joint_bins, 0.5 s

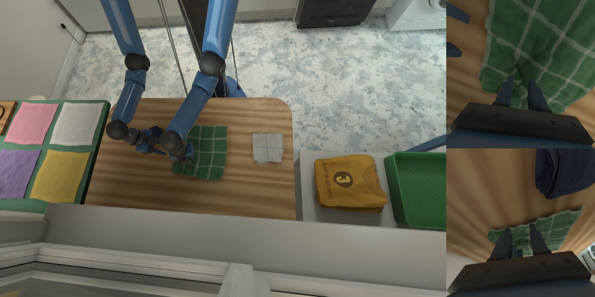R joints 0 18 81 26 -98 -85, 550 -120 194, 1 44 -90, -100 3 0, 36. L joints -23 34 57 0 -91 39, 590 0 180, 0 0 -100, -28 96 0, 32. Torso joints 673. Base. Camera 812 276 1028, -31 -14 -94, -8 99 -12

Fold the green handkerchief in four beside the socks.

122 127 130 120 127 133 99 136 114 156 128 114 56 94 128 128 128 128
